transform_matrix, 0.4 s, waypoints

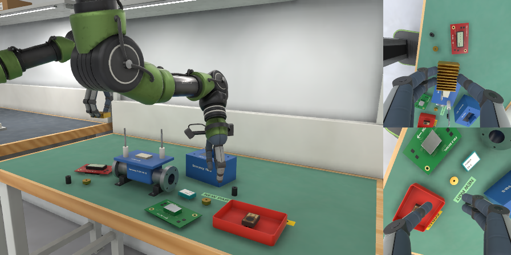R 433 -343 119, 10 1 -99, 84 54 9, 56, tips 0 -37 145, 12 36 146, -12 36 147. L 475 103 247, 0 0 -100, 100 5 0, 33, tips 0 26 145, 12 -24 146, -12 -24 146. Base. Camera -292 -606 404, 89 42 -21, 43 -91 0
right matrix: -0.534 0.839 0.104 0.433 0.844 0.536 0.006 -0.343 -0.051 0.091 -0.995 0.119; gripper: 0.056; thumb: 0.000 -0.037 0.145; index: 0.012 0.036 0.146; middle: -0.012 0.036 0.147
left matrix: -0.051 0.999 0.000 0.475 0.999 0.051 0.001 0.103 0.001 0.000 -1.000 0.247; gripper: 0.033; thumb: 0.000 0.026 0.145; index: 0.012 -0.024 0.146; middle: -0.012 -0.024 0.146
base: 0.000 0.000 0.000

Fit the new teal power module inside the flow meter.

right matrix: 0.182 0.910 0.372 0.463 0.983 -0.178 -0.046 -0.251 0.025 0.374 -0.927 0.149
left matrix: -0.050 0.999 0.001 0.474 0.999 0.050 -0.001 0.103 -0.001 0.001 -1.000 0.248; gripper: 0.018; thumb: 0.000 0.012 0.141; index: 0.012 -0.013 0.143; middle: -0.012 -0.013 0.143
